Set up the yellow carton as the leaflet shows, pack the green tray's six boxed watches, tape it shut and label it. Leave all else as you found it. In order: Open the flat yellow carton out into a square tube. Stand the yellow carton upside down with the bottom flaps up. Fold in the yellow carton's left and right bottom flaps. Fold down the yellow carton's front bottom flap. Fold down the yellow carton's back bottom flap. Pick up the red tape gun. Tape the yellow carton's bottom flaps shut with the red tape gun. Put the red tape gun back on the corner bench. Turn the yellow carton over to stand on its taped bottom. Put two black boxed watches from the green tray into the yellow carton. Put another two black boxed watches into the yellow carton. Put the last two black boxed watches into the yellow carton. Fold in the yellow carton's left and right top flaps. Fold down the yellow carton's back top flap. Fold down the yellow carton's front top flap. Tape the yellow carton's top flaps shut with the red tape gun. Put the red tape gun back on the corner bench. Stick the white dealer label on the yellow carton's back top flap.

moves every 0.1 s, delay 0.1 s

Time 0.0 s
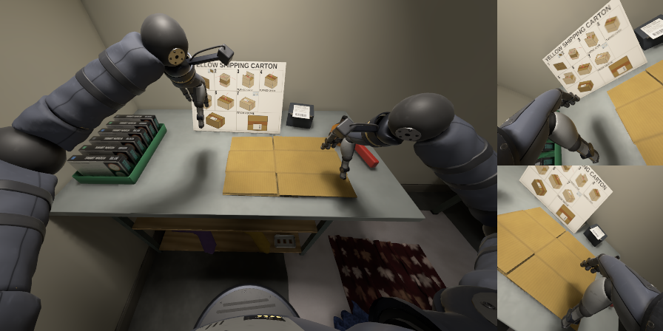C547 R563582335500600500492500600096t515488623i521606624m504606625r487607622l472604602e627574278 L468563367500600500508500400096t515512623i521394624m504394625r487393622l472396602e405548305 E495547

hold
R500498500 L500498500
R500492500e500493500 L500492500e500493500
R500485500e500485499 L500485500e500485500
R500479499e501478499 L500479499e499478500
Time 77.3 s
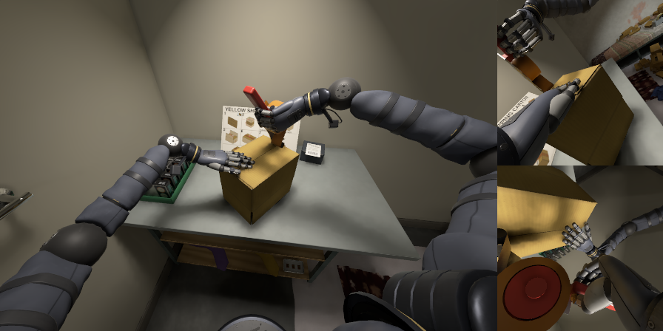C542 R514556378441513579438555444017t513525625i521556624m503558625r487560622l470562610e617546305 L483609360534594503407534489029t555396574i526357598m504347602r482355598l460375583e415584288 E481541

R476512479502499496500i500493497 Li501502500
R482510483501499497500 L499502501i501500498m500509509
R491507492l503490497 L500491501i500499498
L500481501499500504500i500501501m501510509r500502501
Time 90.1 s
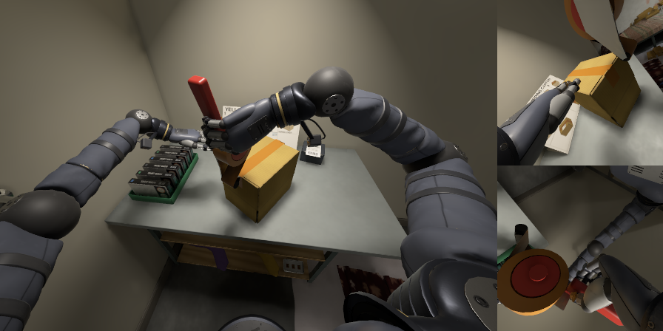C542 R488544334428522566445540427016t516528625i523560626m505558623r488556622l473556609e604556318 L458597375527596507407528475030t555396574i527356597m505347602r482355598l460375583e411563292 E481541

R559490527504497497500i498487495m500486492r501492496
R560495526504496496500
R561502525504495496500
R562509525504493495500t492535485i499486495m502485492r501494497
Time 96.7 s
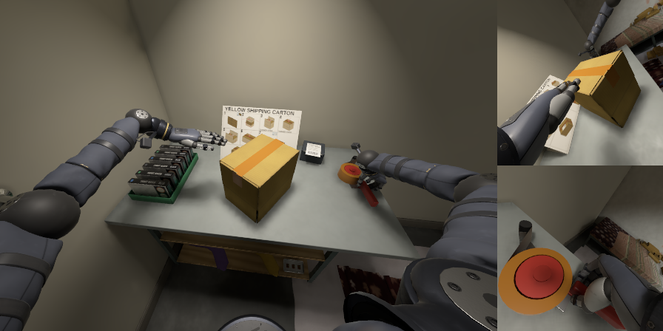C542 R639644383498599515600500509020t512524625i520561626m500558623r488556620l473556609e619563300 L458596375527596507407528475030t555396574i527356597m505347602r482355598l460375583e411563292 E481541

Rt501495499i500509499m499509500r500511501l498512500
R500500500t502491499i500515500m500512501r499515501l500516501
Rt502494500i500512500m502512502r500512501l500515501
Rm502509501l500512500
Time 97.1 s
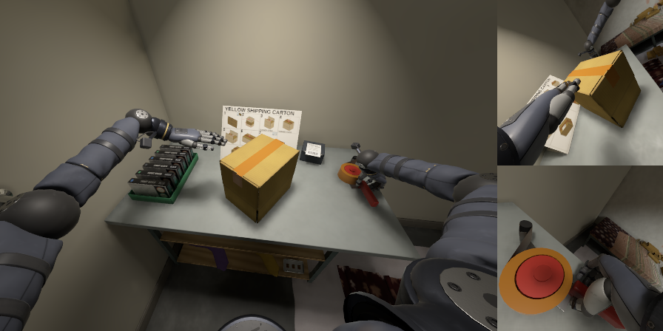C542 R639644383498599514600500509038t513518624i520573625m500569624r487569621l472570610e619563300 L458596375527596507407528475030t555396574i527356597m505347602r482355598l460375583e411563292 E481541

Rt501500500m503505501r501506500l500506499
Rt501501500
hold
R500492500m501501500
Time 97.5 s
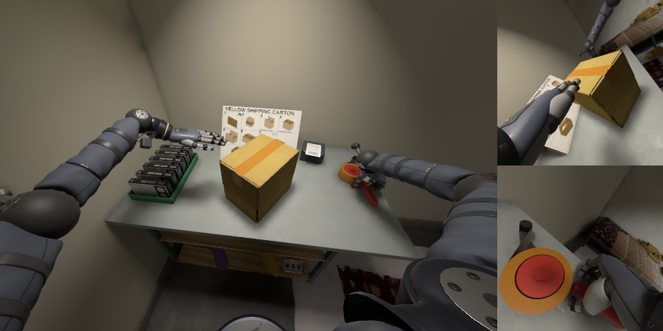C542 R639644383498599514600500509044t515517624i521576625m503576625r488576621l472578609e619564300 L458596375527596507407528475030t555396574i527356597m505347602r482355598l460375583e411563292 E481541

R500478500
R500467500
R500464499
R500472500
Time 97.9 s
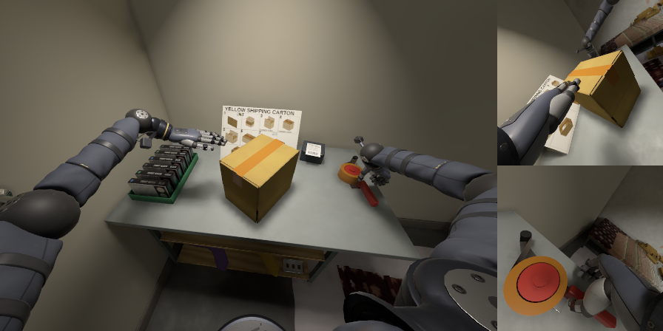C542 R639635383498599514600500509045t515517624i521576625m504576625r488576621l472578609e621561298 L458596375527596507407528475030t555396574i527356597m505347602r482355598l460375583e411563292 E481541

R500486500
hold
hold
hold
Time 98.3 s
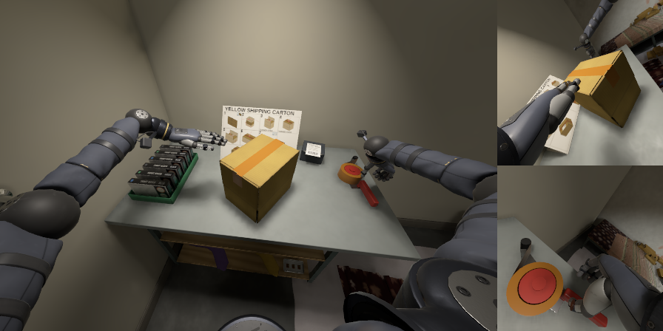C542 R639629383498599514600500509045t515517624i521576625m504576625r488576621l472578609e622559296 L458596375527596507407528475030t555396574i527356597m505347602r482355598l460375583e411563292 E481541

Lt503502501i499502502
Lt519519512i498510511m500506506r501502502
Lt521547530i496520518m499517514r502510510l502503504
Lt500576544i496528521m499531519r503518515l505508510
Lt457591540i496526516m500540516r504529519l509515515
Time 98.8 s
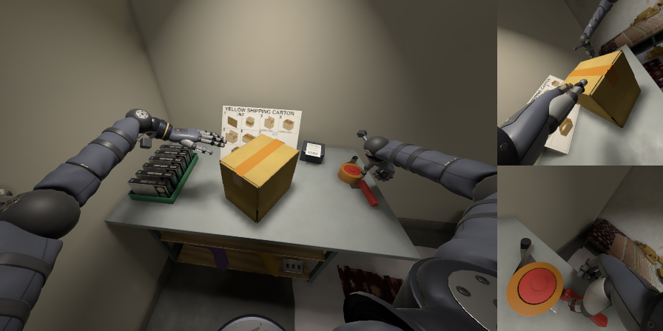C542 R639629383498599514600500509045t515517624i521576625m504576625r488576621l472578609e622559296 L458596375527596507407528475038t572413585i525365607m504353609r483358601l461376584e411563292 E481541

Lt445572522i498517509r503521512l509516514
Li499510504m500516503r502516508
Lt481520497i500505502r501510504
Lt489508497l501503502
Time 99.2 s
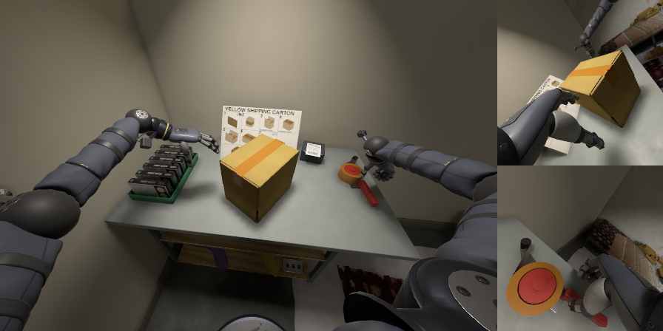C542 R639629383498599514600500509045t515517624i521576625m504576625r488576621l472578609e622559297 L458596375527596507407528475096t526504625i521392623m504392625r487386619l470393600e411563292 E481541

Li500501501l501501501
hold
Lt498501500r500501500
hold
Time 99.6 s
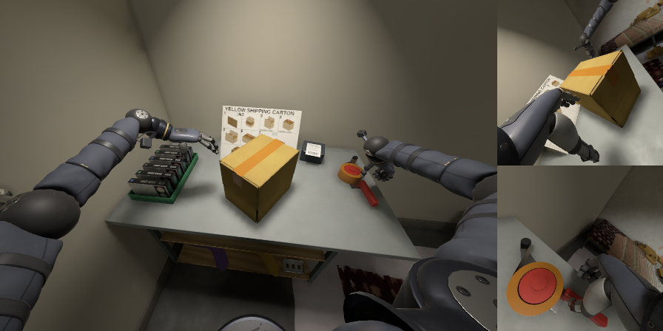C542 R639629383498599514600500509045t515517624i521576625m504576625r488576621l472578609e622559297 L458596375527596507407528475096t515512623i521394624m504393625r487392622l471395602e411563292 E481541

hold
R484497506500496503500t500498500i500502500m500502500r500503500l500503500 L498502497494489503500t500495501i500501500m500502500r500502500l500501501
R469495511500491507500t500497500i500503500m500503500 L495505494488477505500t500488501i500510501m500511500r500510500l501507504e474495487
R461493513501488509500 L494507491486471504500t500486501i500513501m500513500r500512500l501508504
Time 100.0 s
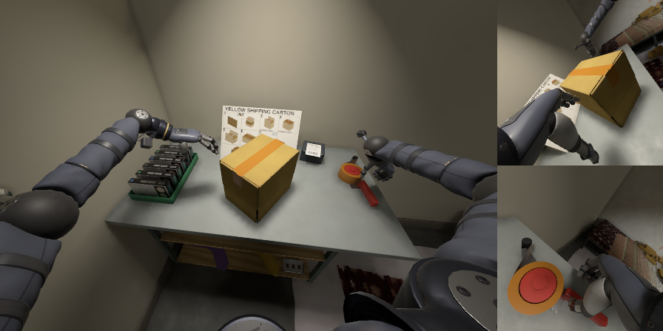C542 R636629384496599514599502511045t515517624i521577625m504577625r488577621l472579609e622559297 L457596375525597506408525469096t515512623i521395624m504394625r487394622l472396602e409563291 E481541

R461493513501488509500 L496507490488469502500t500486500i500514500m500513500r500511500l501508504
R462494513501489510500 L499507488490469499500t500489500i500512500m500512500r500512500l500508504
R463495513500489510500 L501507488491469495500t500494500i500505500m500505500r500510500l500508503
R463496513501488511500 L503507487493469492500t500496500i500504500m500505500r500505500l500508502
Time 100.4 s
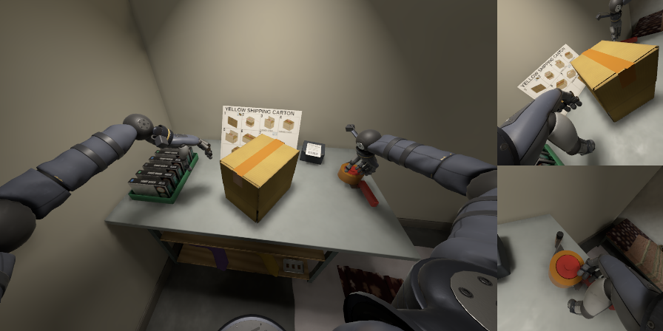C542 R620626390481597513595515527050t515514624i521579625m504579625r488579621l472581609e621559299 L456600371520598498431513429069t515495624i521411625m504410625r487408622l473405607e397560284 E481541

R462495514501487511500 L504506486494469489500t500496500m500501500r500503500e477489480
R463495513501487511500e493499509 L505506485496470486500t500490500i500505500m500502500e479490482
R462495513501487511500 L507506484498471484500t500497500i500502500e482504481
R463496513501487511500 L510507484499472481500t500502500i499500500m500502500e485522481
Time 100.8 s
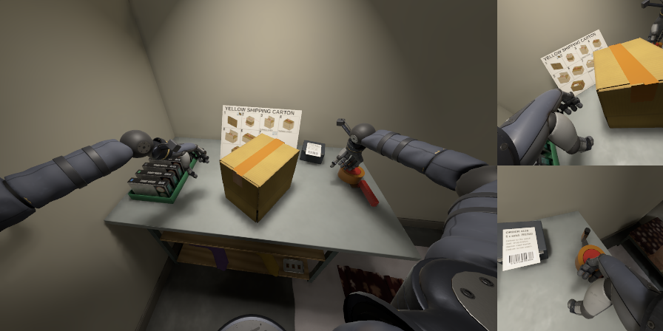C542 R603624396464593509585529544050t515514624i521579625m504579625r488579621l472581609e618559302 L458602365535594502470513405059t515489624i521416625m504413625r487415622l473413609e387556276 E481541

R462497513501487511500 L510508484500474479500i500499500e488535480
R462496514501487511500 L511507485501475478500i500499500e493541481
R462497514501487511500 L512507485501476476500
R462497513501488511500 L514508486502478475500
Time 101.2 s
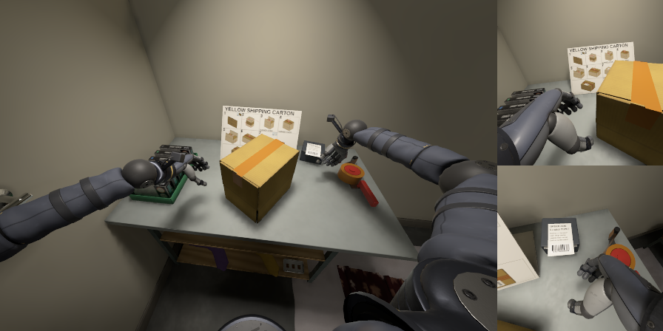C542 R586623401448586502569540560050t515514624i521579625m504579625r488579621l472581609e614561307 L463605359556580519512515402059t515490624i521416625m504415625r487415622l473413609e382569267 E481541

R462497513501488510500 L514509486503479474500
R462496514501489510500 L516509486503480474500
R462496514501489510500 L517510486503480473500
R462496513501490509500 L519510487504481472500e536561474
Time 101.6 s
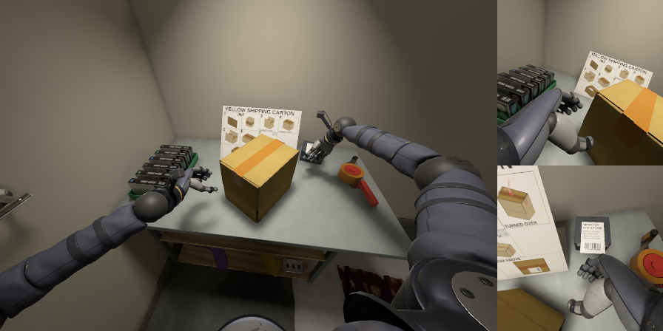C542 R570621407436577493550549571050t515514624i521579625m504579625r488579621l472581609e607564314 L470607353573555541545507411059t515490624i521416625m504415625r487415622l473413609e386594258 E481541

R462497513500490508500 L521512487504482472500e544559471
R462496513500491507500 L524513487505483472500e554558468
R462496512501492507500 L526514489505484473500e564553465
R468497505501495505500 L528513496505487478500e568542471
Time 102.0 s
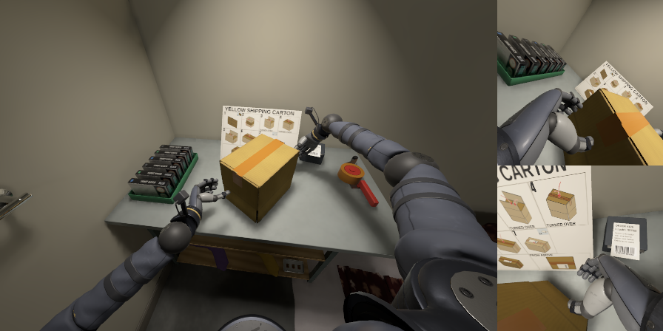C542 R553619413429568483533554578050t515514624i521579625m504579625r488579621l472581609e595566322 L478611348574522563566488426059t515490624i521416625m504415625r487415622l473413609e404619246 E481541

R477498497500497503500 L527511503504490484500e568530477
R489499495 L518506503503494491500e546516486
L507502501e518506494
R499500500 Le502501499
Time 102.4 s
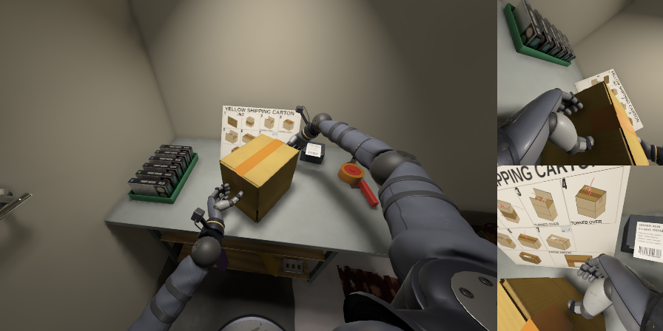C542 R542618413427565479525555580050t515514624i521579625m504579625r488579621l472581609e590567325 L488614348567500574572474435059t515490624i521416625m504415625r487415622l473413609e429632236 E481541

hold
hold
hold
R501499499
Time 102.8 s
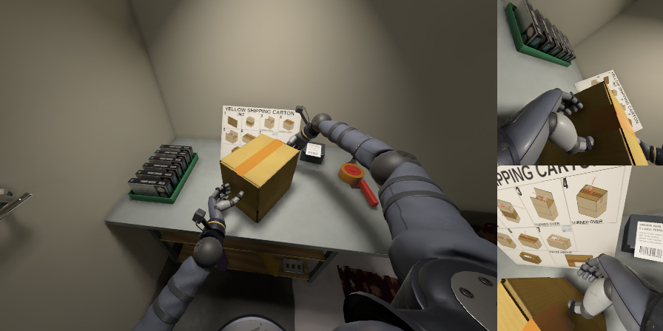C542 R543618413427565479526555580050t515514624i521579625m504579625r488579621l472581609e591567325 L488614349567500575572474436059t515490624i521416625m504415625r487415622l473413609e430632235 E481541

R501499500
hold
hold
hold
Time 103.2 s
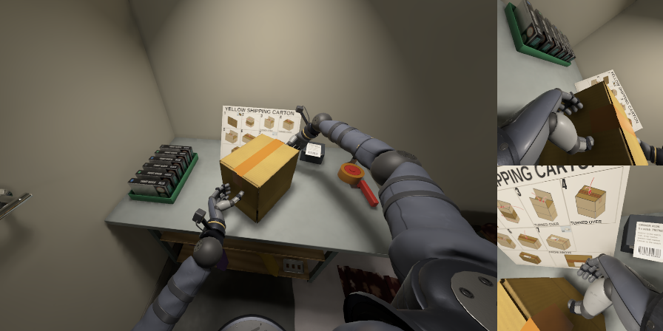C542 R543618413427565479526555579050t515514624i521579625m504579625r488579621l472581609e591567325 L488614349567500574572474436059t515490624i521416625m504415625r487415622l473413609e430632235 E481541

R498500497 L502500503
R496500494 L505500506
R495500493 L506500508
R496499494 L506499507
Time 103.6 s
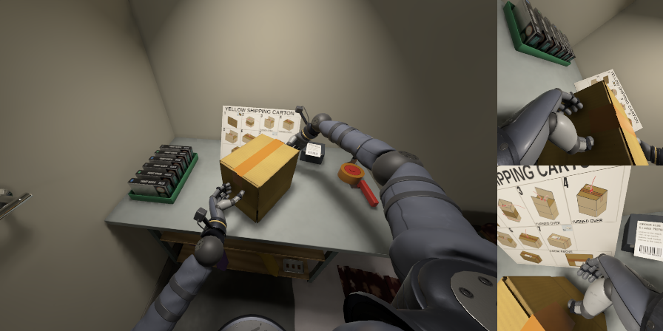C542 R542618412427565479526555580050t515514624i521579625m504579625r488579621l472581609e592567324 L489614350567500574572474435059t515490624i521416625m504415625r487415622l473413609e431632237 E481541

R496495496 L504494505
R497490497 L502489502499500499500
R500487495500500500500t499491501 L502486499495501495500
R504486491500501500500t499489501 L504485496491502490500t501497500
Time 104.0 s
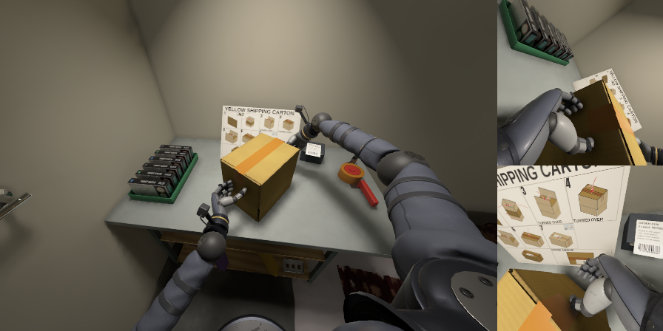C542 R541616411427565479526555579042t515522623i521579625m504579625r488579621l472581609e594566323 L491612351567500574572473435062t515492624i521416625m504415625r487415622l473413609e432632239 E481541

R506486488500502500500t499487501 L506485494488502487500t501497501e500497511
R507488487500502500500t499486501 L507487493487502486500m500501501e502497511
R507490487500502500500t499485501 L506490494487502486500t501497501e504498509
R506492487t499484501 L505492495487502486500e506498508
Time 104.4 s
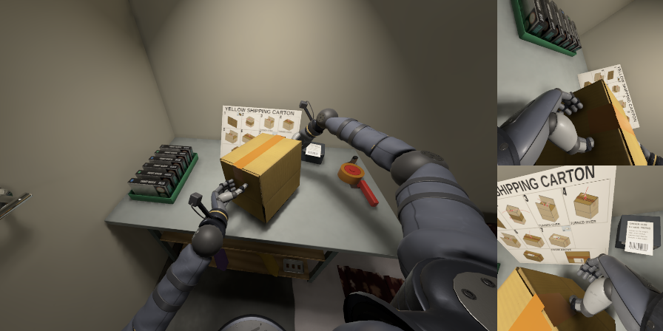C542 R544610407426565482529555579043t515521623i521579625m504579625r488579621l472581609e600564320 L492607349569500572564452439061t515492625i521416625m504415625r487415622l473413609e432631243 E481541

R505494487500501501500t499483501 L506494494487502486500t501498500e507498508
R505496487500501501500t499482501 L507495494487502486500t501494500i500503500m500502500e508499507
R505499487500501500500t499481500 L507498494486502487500t501489499i500506500m500503499e509499506
R504501487500501500500t500481500 L507500494486502487500t501487499i500507500m500504499e509499505
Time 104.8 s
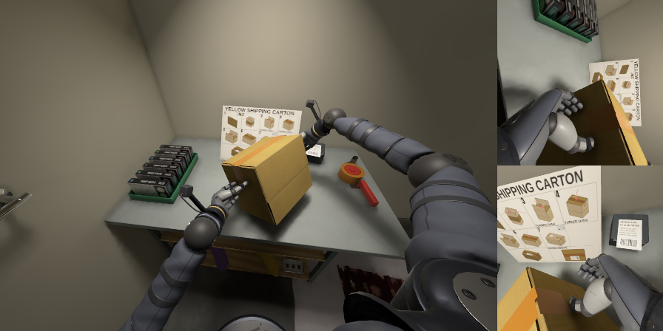C542 R548608403426565484531554578045t515519624i521579625m504579625r488579621l472581609e606563315 L494604346571500570550430449061t515492625i521416625m504415626r487415622l473413609e434630245 E481541

R504503486500501500500t500481500 L507503495486502487500i500503500e509500504
R504504486499502500500t500480500 L507505495486502487500t500505500i500495500m500498500e509500503
R504506487t500479499 L507507495486502487500t500510501m500497501e509500502
R503508487500501501500t500478499 L507509495485502487500t500512501e509501502
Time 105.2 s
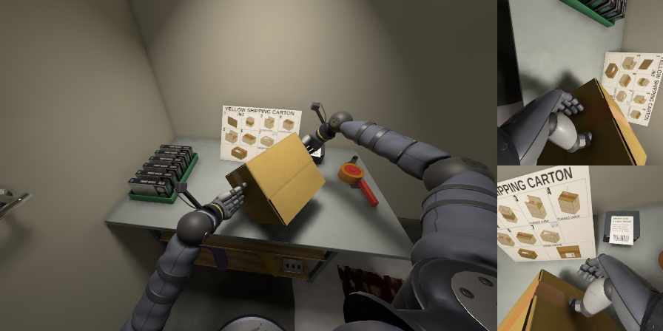C542 R552609398426565486534554577046t515518624i521579625m504579625r488579621l472581609e611562310 L496605343573499568534413463048t515483624i521421625m504419625r487415622l473413609e436630245 E481541

R503511486500501501500 L507510495485502488500t500510500i500495500e509501501
R503514486500501500500t500479499 L508512495486502488500e509501500
R503515486500501500500 L508514495486502487500i500496500m500498500e508501498
R503517486500501500500 L508516495485502487500
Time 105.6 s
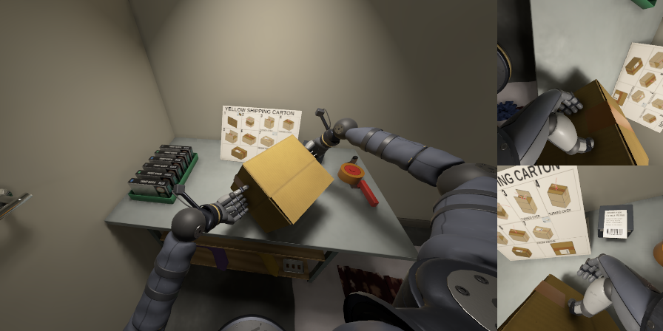C542 R556613394425565489535554576049t515515624i521579625m504579625r488579621l472581609e615562306 L497610340575500566517403482061t514493624i521417625m504417625r487415622l473413609e439631244 E481541

R502518487500502500500 L508517495485503487500t501502500i500497500
R502520487t500482499 L508518496486503488500t501501501m500497501
R502521486499501500500t500483499 L508520496486502488500t501500501
R502523486499501500500t500484499 L508521496486502488500t501499501
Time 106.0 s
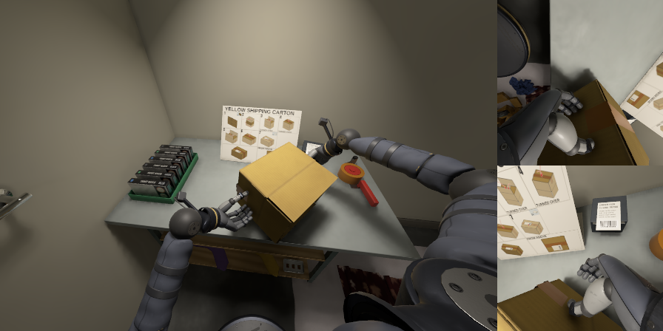C542 R559620389425565491538554575051t515514624i521579625m504579625r488579621l472581609e618563302 L499617337577500564498400502063t515494624i521415625m504416625r487415622l473413609e441632242 E481541

R500521489500501500500t500485499 L507520497488502490500e496500499
R498518492500501501500 L506516498492502493500t501498500i500501501e488499502
R496514494t501486499 L504513500495501497500e490499502
R496512496t501488499 L503510500t502498500i500502500
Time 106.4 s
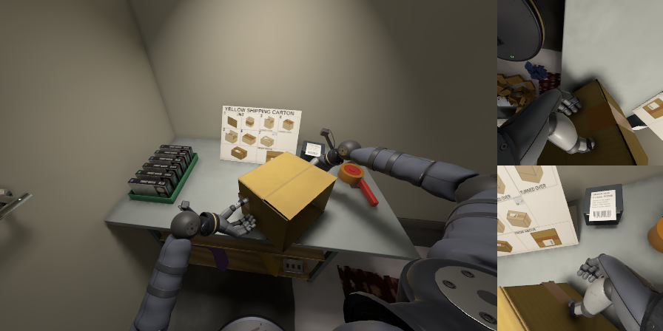C542 R561629386424565492539555574050t515514623i521579625m504579625r488579621l472581609e620564299 L500625335578499563485403518064t514494625i521414625m504416625r487415622l473413609e440633240 E481541

R498509500t501489499 L497506496t502496500
R500506503t500492499 L492503492502501502500
R501503503t498497499 L493501494516501514500t501496500m500501500
Rt498504501 L496500497532500527500t500499500
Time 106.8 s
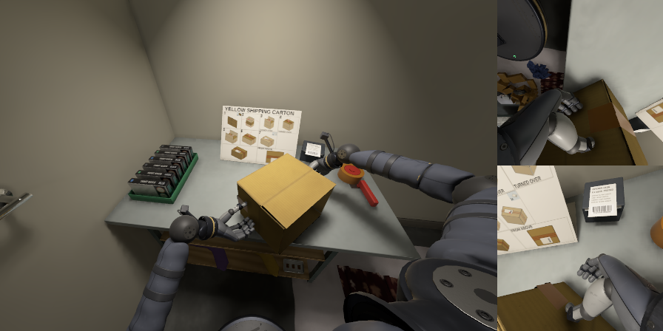C542 R562632386424564491538555574059t517505622i521579625m504579625r488579621l472581609e619565300 L499628333578499562484403519061t516491625i521416625m504414626r487415622l473413609e437633237 E481541

Rt499508502 L499499498540500533500t499500500
Rt499508502 L500499499542500534500e492503474
L500500500542500534500
L499500500542499533500e502503472
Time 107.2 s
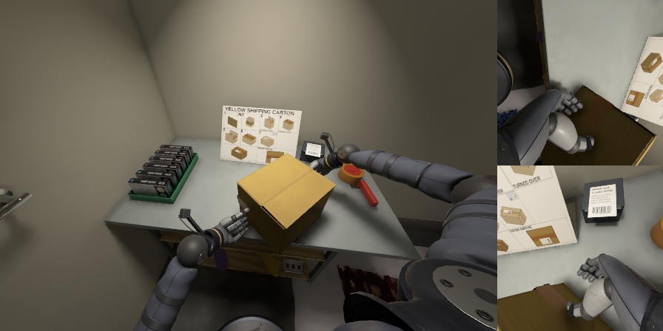C542 R562632386424565492539555574053t515511624i521579625m504579625r488579621l472581609e619565300 L498628333579500562526409467060t515490625i521416625m504415626r487415622l473413609e433634229 E481541

L499499499542499533500
L500499498539500531500
L501501498524500520500
L501502499509500508500
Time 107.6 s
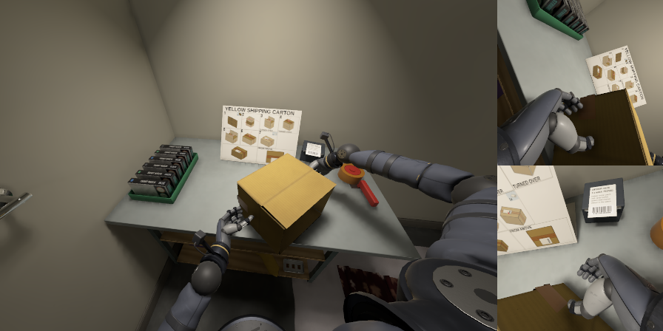C542 R562632386424565492539555574051t515514624i521579625m504579625r488579621l472581609e619565300 L498628333579500562558464427060t515490625i521416625m504415626r487415622l473413609e437635217 E481541

hold
hold
hold
hold
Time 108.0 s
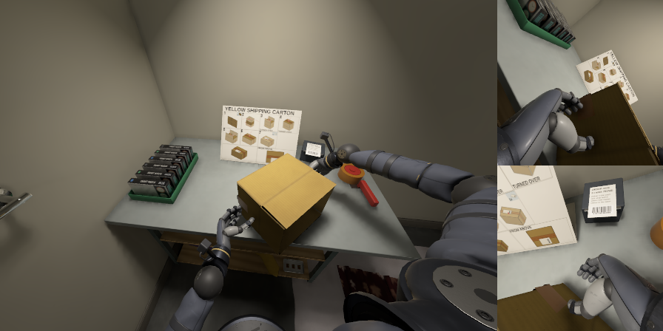C542 R562632386424565492539555574051t515514624i521579625m504579625r488579621l472581609e619565300 L498628333579500562560475424060t515490625i521416625m504415626r487415622l473413609e439636215 E481541

hold
L499500501
hold
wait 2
R497499498 L502500502
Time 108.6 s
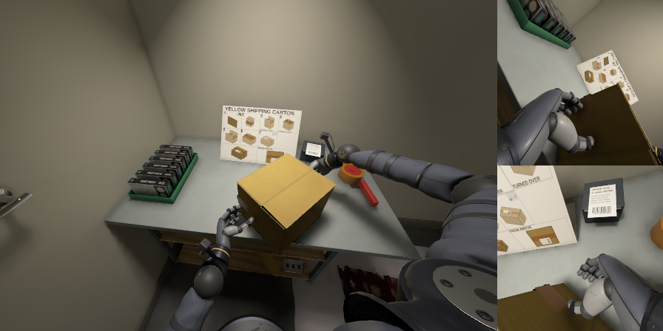C542 R562632386424565492539555574051t515514624i521579625m504579625r488579621l472581609e619565300 L498628333579500562560474424060t515490625i521416625m504415626r487415622l473413609e439636215 E481541

R495499496 L505499504
R494499495 L507499505
R495499495 L507498504
R496494496 L505494502
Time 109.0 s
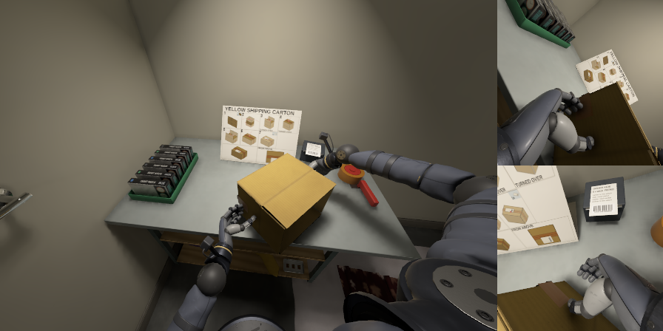C542 R561631385424565492539555574048t516517624i521579625m504579625r488579621l472581609e620564300 L500628334579500562560474424060t515491625i521416625m504415626r487415622l473413609e441636216 E481541

R496490497t499496501 L503489502499500499500e497499507
R497488499t499492501 L502487502495500495500m500501500e492499512
R497489499t500489501 L502488501490500491500e491499514
R497491499t500487501 L502490501486500488500
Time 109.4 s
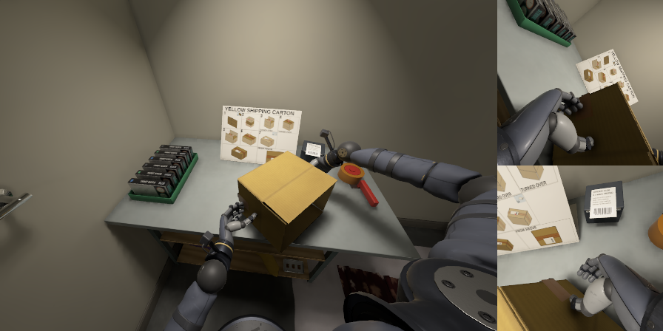C542 R560628384424565492539555574042t515522623i521579625m504579625r488579621l472581609e620563299 L500624335578500562559468426060t514491624i521416625m504415625r487415622l473413609e439636218 E481541

R498492499t500486501 L502491501485500488500
R498492499t500485501 L502491501485501488500t501499500m500501500
R497493499t499484501 L502492501486501488500
R496495499t499483501 L502494501486500488500e501499514
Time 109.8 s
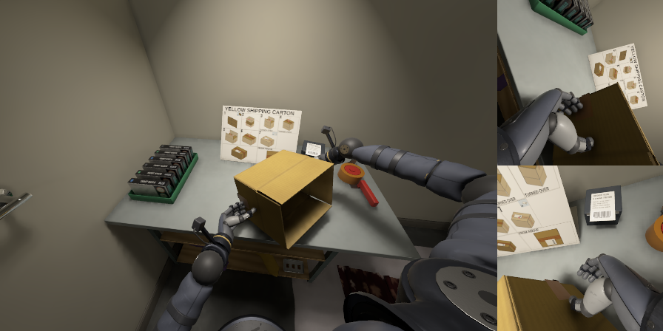C542 R561624385424565492539555574044t515520624i521579625m504579625r488579621l472581609e621562298 L500621335578500562551443435060t514491624i521416625m504416625r487415622l473413609e437635224 E481541

R496497499t499483501 L503496501485500488500t502499499e502499514
R496498499t500482500 L503497502485500488500e504498513
Rt500482500 L503499502485500488500t502498500m500500499
R495501499t500482500 L503500502485501488500
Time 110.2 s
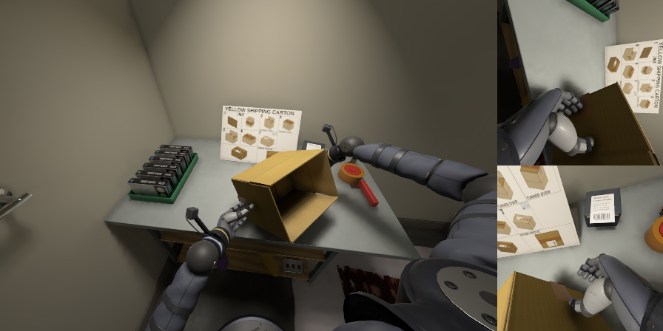C542 R561623385424565492539555574047t515518624i521579625m504579625r488579621l472581609e621562298 L500620335578500562540423450061t515492623i521416625m504416625r487415622l473413609e438635228 E481541

R495503499t500481500 L503501501485501488500
R495504499t500481500 L503502502485500488500t501498501m500500501
R495505498t500481500 L503504502485500488500e506499511
R495507498t500480499 L503505502485500488500e504499511
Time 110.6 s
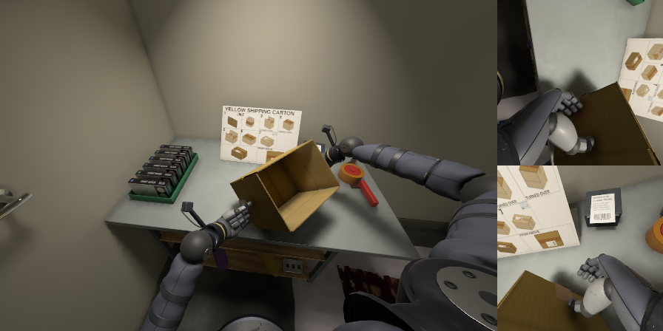C542 R561624386424565492539555574048t515517624i521579625m504579625r488579621l472581609e621562299 L500621335578500562525409468061t516491624i521415625m504416625r487415622l473413609e440634232 E481541

R494509498 L503507503485500488500t500498501
R494509498 L504508503485500488500
R494510498t500480499 L504509503485501488500t500497500
R494511498 L504510502485501488500i500501501m500499500
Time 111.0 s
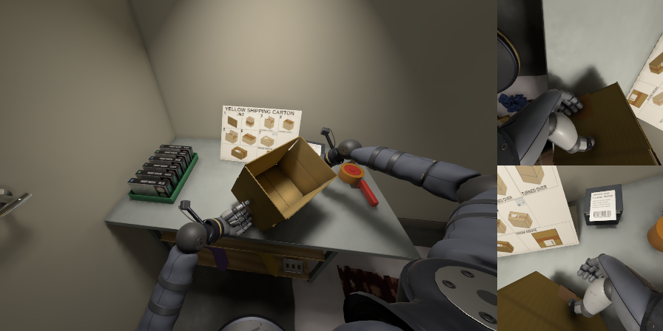C542 R561627386424565492539555574049t515516624i521579625m504579625r488579621l472581609e620563299 L500624336578499562508401489060t516491625i521416625m504416625r487415622l473413609e441634234 E481541

R494513498 L503511502485500489500t499497500
R493514498t500482499 L504512503485500488500e504498508
R493515498 L504513503485501488500t499498500e497497510
R493514498t501483499 L504513502488501491500e493498509
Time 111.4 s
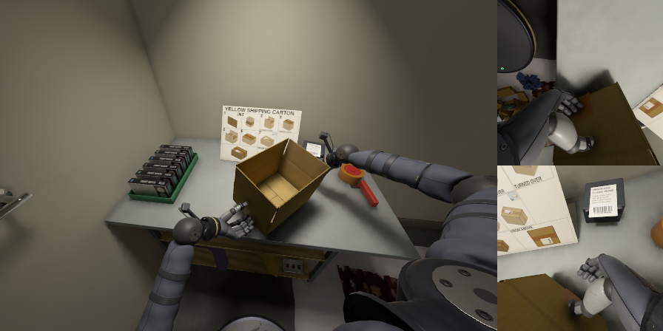C542 R561632386424565492539555574050t515515624i521579625m504579625r488579621l472581609e619565300 L499629336578499562491401510060t515490625i521415626m504415625r487415622l473413609e443634236 E481541

R493513498t501484499e497502504 L503512502492501494500e493498507
R494512498t501485499 L504510502i499502499e496499504
R495510498t501486499 L503508501498500499500
R498507500t502488500 L498505497
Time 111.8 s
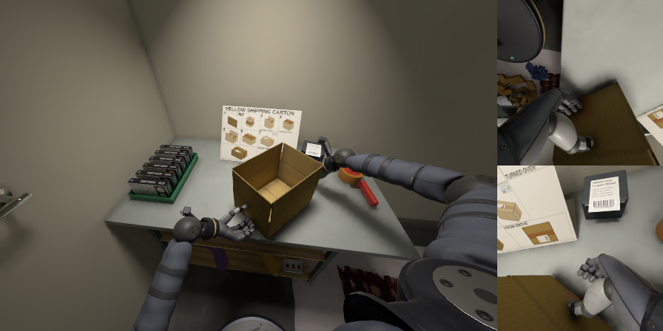C542 R561637386424565492539555574050t515514623i521579625m504579625r488579621l472581609e618566301 L499634336578500562484403520060t515491624i521415626m504415625r487415622l473413609e440633237 E481541

R503503504t502489500 L493502493
R507500507t502494500 L489500490t500499500i501500500
R509500508t500504500 L487500489t500501500i501499500
R506500505t499509501 L491500493
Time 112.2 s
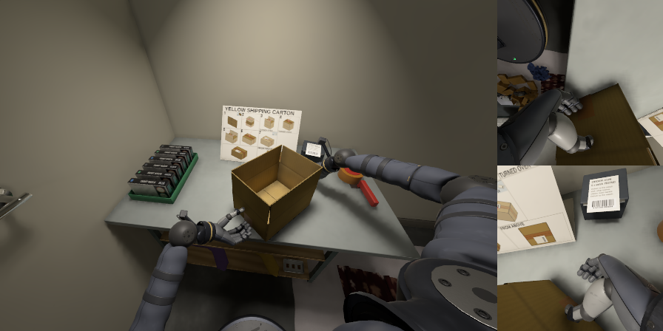C542 R563639388424564492539555574060t517505623i521579625m504579625r488579621l472581609e617567302 L496635333578500562484403520058t515489625i521417625m504415625r487415622l473413609e438634235 E481541

Rt499508501 Lt500502500
hold
hold
R503490507500499498500t499496500i500505500m500505500r500506500l500506500 L480481504504508510500t500504500i500496500m500496500r500496500l500496500
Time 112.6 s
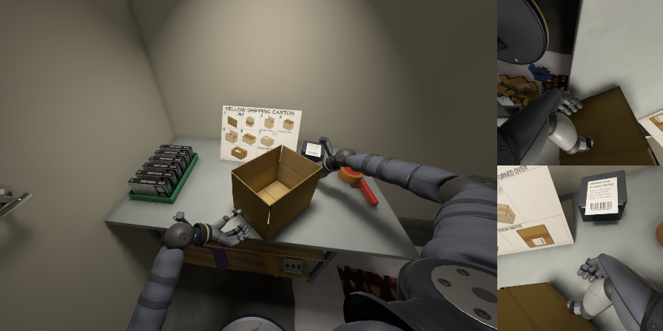C542 R564639389424565492539555574051t516513624i521579625m504579625r488579621l472581609e617567303 L494635332578500562484403521060t515490625i521416625m504415625r487415622l473413609e437634233 E481541

R505480514499498497500t499487500i500514500m500514500r500514500l500512499 L461462508508516519500t500513500i500487500m500488500r500488500l500489497
R505474518498498497500t500482500i500516500m500519500r500517500l500516496 L451453511509521523500t500518500i500485501m500482500r500484500l500485494
R505474516498498496500t500485500i500512500r500513500 L451454511509522523500t500515499
R505473513498498496500i500508500r500508500l500506497 L452454510509522523500i500495500r500492500
